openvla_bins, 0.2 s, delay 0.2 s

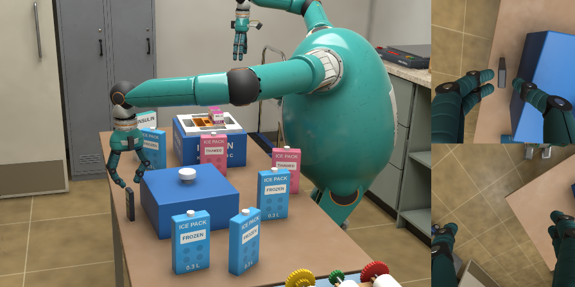R 107 -372 2199, -1 94 35, -24 33 -91, 126, tips 0 -75 146, 12 74 147, -12 74 147. L -233 96 1432, -1 94 35, 90 -15 42, 25, tips 0 22 145, 12 -20 147, -12 -20 147. Base. Camera 1504, 1 -94 -34

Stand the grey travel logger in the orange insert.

128 128 128 128 128 128 255 128 128 128 128 128 128 128 128 128 127 139 129 128 128 128 30 128 126 128 128 130 128 128 130 128 128 128 128
